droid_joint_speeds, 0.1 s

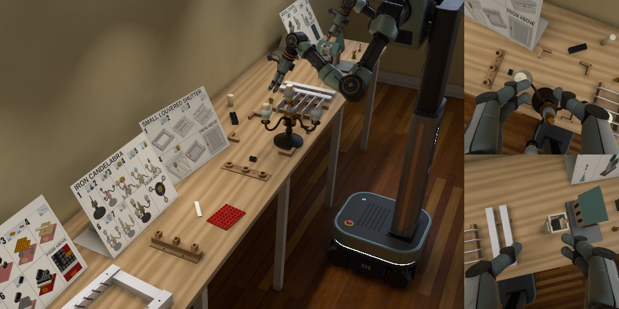R joints 8 25 115 19 -101 104, 505 -350 277, 36 -9 -93, -11 -99 5, 62, tips 0 -40 146, 12 39 147, -12 39 147. L joints 5 39 118 30 -98 125, 488 392 297, 35 13 -93, 34 -94 0, 37, tips 0 28 146, 12 -27 146, -12 -26 146. Torso joints 871. Base. Camera -503 2497 1424, 42 -73 -54, -87 -50 0

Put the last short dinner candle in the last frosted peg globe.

[-0.01, 0.02, 0.00, 0.02, 0.01, 0.01, 0.50, 0.000, 0.000, 0.000, 0.000, 0.000, 0.000, 0.000, 0.000, 0.000, 0.00, -0.01, 0.01, -0.02, -0.02, 0.00, 0.70, 0.000, 0.000, 0.000, 0.000, 0.000, 0.000, 0.000, 0.000, 0.000, 0.000, 0.100, 0.076, -0.44]
